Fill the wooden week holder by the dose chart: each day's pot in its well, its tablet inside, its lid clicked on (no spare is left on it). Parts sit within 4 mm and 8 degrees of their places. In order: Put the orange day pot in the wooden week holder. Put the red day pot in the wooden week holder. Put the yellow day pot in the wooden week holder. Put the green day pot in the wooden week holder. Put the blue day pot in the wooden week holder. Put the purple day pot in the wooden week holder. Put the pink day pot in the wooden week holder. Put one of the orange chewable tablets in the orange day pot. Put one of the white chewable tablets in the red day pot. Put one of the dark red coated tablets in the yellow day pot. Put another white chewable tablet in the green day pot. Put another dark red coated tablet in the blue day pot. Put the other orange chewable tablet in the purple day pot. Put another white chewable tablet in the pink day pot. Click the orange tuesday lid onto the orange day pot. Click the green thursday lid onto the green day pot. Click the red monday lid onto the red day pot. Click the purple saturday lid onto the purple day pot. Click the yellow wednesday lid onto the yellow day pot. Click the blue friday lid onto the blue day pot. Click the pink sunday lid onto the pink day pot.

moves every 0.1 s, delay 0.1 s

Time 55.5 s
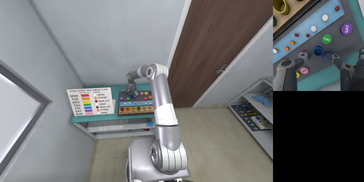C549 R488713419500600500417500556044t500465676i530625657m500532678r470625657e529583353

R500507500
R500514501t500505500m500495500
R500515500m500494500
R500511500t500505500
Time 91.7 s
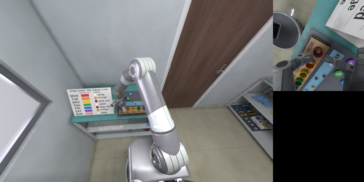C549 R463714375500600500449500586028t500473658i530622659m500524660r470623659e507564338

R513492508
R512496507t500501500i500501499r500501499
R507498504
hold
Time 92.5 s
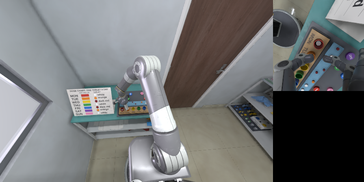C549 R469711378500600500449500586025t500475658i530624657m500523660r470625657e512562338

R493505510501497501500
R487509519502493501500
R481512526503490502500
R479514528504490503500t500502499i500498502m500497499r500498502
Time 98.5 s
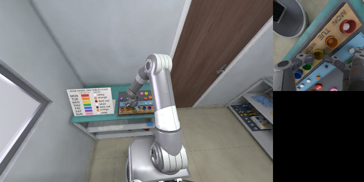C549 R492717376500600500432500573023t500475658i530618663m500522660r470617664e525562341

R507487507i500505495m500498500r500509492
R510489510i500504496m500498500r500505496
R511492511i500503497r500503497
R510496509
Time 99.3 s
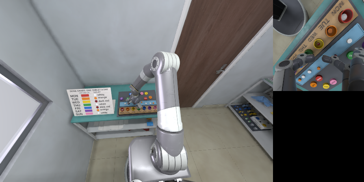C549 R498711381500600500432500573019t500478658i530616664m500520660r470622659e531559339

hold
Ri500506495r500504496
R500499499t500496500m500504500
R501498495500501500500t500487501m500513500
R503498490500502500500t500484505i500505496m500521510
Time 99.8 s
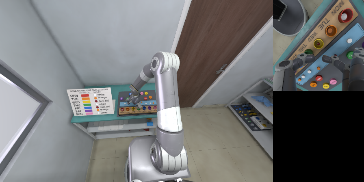C549 R498711381500600500432500573020t500477658i530617663m500521660r470622660e531559339

R505498481499504500500t500480514i500505496m500524517
R507499473499505499500t500471517i500505496m500527516
R508499469499506499500t500469513i500504496m500524508
R508500470498506499500t500477506m500517503
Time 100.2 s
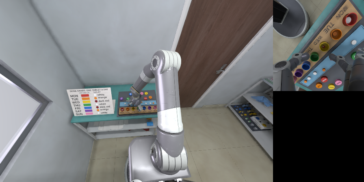C549 R500710373501600499436501577070t500455670i530622660m500549676r470622660e530555336

R506500479499504499500m500509500
R504500487499503499500m500504500
R501500494
hold
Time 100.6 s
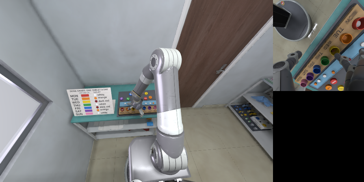C549 R502710363502600498442503581109t500432677i530624657m500565678r470622660e528552332

hold
hold
hold
R500507500e502505505
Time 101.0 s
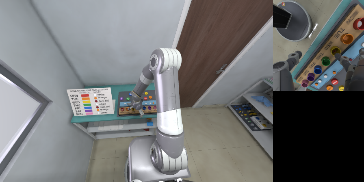C549 R502710363502600497442503581109t500432676i530624657m500565678r470622660e528552332

R500514500
R500514500
R500511500
R500507500
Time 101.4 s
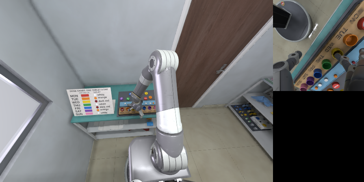C549 R502715363502600497442503581109t500432676i530624657m500565678r470622660e528555335

R500505500
R500504499
hold
R498503498
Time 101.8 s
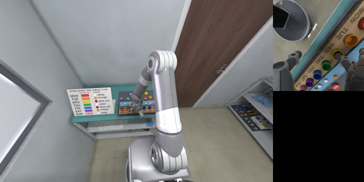C549 R502716363501600499442502581110t500432676i530624657m500566678r470622660e527556336

R498503497
R498503497
hold
Rm500498501
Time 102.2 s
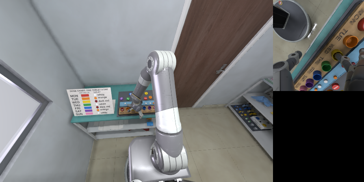C549 R501717363501600499442502581111t500432676i530624657m500567678r470622660e526556336

hold
R500498499
R500495499
R500490500m500498500
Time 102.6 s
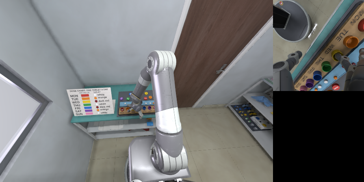C549 R501716362502600498442503581110t500433676i530624657m500566678r470622660e526556336

R500486500m500499500
R500484502m500500499
R500486506m500501500
R501491514
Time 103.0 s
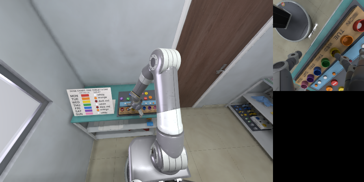C549 R501710363502600498442503581109t500432676i530624657m500565678r470622660e528552333

R500496521
R500499525
R501500524
R501500514
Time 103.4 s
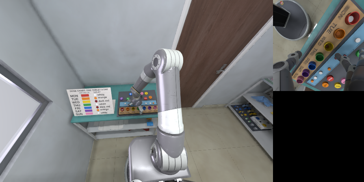C549 R501708372502600497442503581110t500432676i530624657m500566678r470622660e531553334

hold
hold
hold
hold
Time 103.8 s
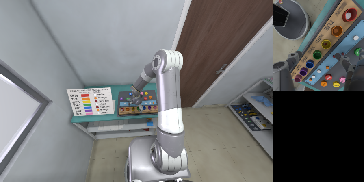C549 R502708374502600497442503581110t500432676i530624657m500566678r470622660e532555336

R500501495
R501501488
R502502480
R502503475
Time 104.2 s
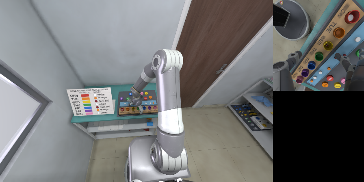C549 R502709371502600498442503581110t500432676i530624657m500566678r470622660e531554335

R501503477
R501502485
R501501493
hold
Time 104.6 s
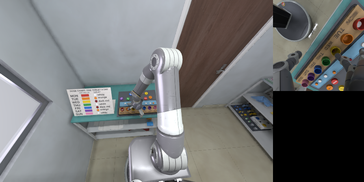C549 R502710362502600498442503581110t500432676i530624657m500566678r470622660e529551332

hold
hold
hold
R500507500
R500513499
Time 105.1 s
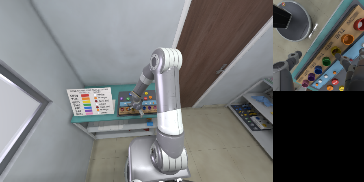C549 R502710362502600498442503581110t500432676i530624657m500566678r470622660e529551332

R500513500
R500511500
R501508499
R501504500
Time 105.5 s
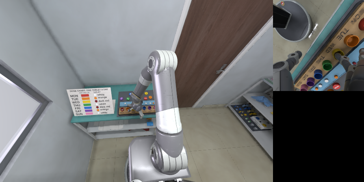C549 R502716362502600497442503581110t500432676i530624657m500566678r470622660e527555335

R500503500
R499502499
R498502499
R497502499
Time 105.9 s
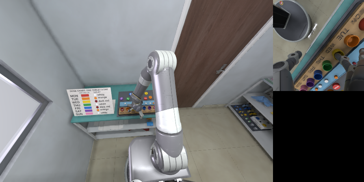C549 R502716362501600498442502581110t500432676i530624657m500566678r470622660e526555335

hold
R499502499m500498500
hold
R500500499
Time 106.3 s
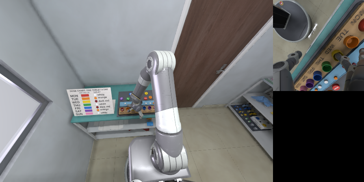C549 R501717362502600498442503581110t500433676i530624657m500566678r470622660e525556336

R500498499
R500495500
R500490500
R500485500
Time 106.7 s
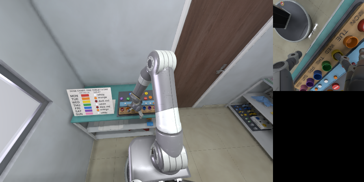C549 R501715362502600498442503581109t500433676i530624657m500565678r470622660e526555335

R500484502
R500486506
R501491515
R501496522
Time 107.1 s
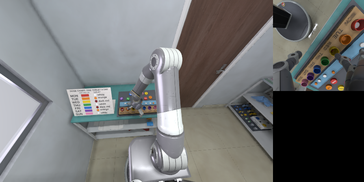C549 R501708364502600498442503581109t500433676i530624657m500565678r470622660e529551332

R500499525
R500499524
R500500514
hold
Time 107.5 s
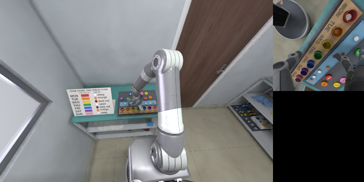C549 R502708374502600497442503581109t500433676i530624657m500565678r470622660e531554335

hold
R500499500
hold
hold
hold
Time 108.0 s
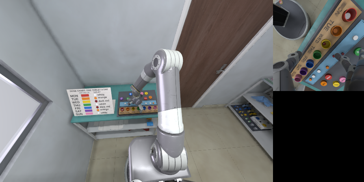C549 R502708374502600497442503581109t500433676i530624657m500565678r470622660e531554335

R498500500500503500500t500491500m500509500
R496501500500508500500t500485500m500517500
R493501500500515500500t500480500m500519500
R490500500500521500500t500486500
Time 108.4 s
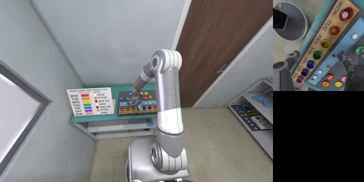C549 R500708374502600497450503586131t500423676i530624657m500577678r470622660e530554335

R487500501500527500500t500493500e490501500
R486501501500530500500e488501499
R486501500500531501500t500499499
R485501500501531501500
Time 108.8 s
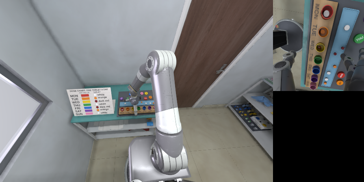C549 R495708375500600497490503599149t500413676i530624657m500586678r470622660e525555335

R485501500501531500500
R485501500500531500500t500499500
R485500501500531500500
R486500500500531500500
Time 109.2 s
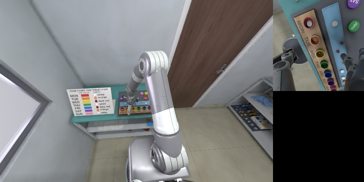C549 R488709375499600497539503592150t500412676i530624657m500586678r470622660e517555333

R485501500500531500500
R485501500500531500500
R485501500500531500500
R486501500500531500500
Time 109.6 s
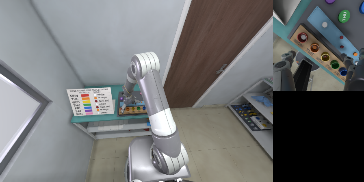C549 R481709375498600498578503563150t500412676i530624657m500586678r470622660e509556331

R486501500501531500500
R485501500501530500500
R486501500500527500500
R489500501500523500500e488502496
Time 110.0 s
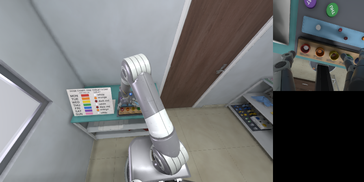C549 R475709375497600499598503519150t500412676i530624657m500586678r470622660e499557328

R493500501500517500500
R496500500500510500500
hold
R499500500
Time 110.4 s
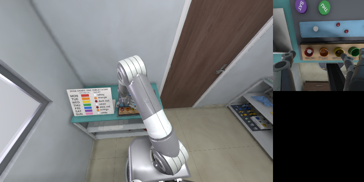C549 R472710376497600500600503497150t500412676i530624657m500586678r470622660e495558326

hold
hold
hold
R500507500
R500514501
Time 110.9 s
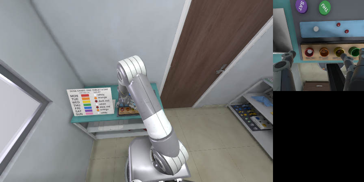C549 R472710376497600500600503497150t500412676i530624657m500586678r470622660e495558326

R500515501
R500511500
R500507499
R500504500501501501500
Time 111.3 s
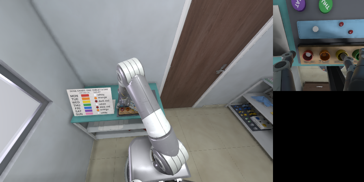C549 R472716376497600500600503497150t500412676i530624657m500586678r470622660e493562329

R499502500
R499501500500500500500
R498501501
R497501501
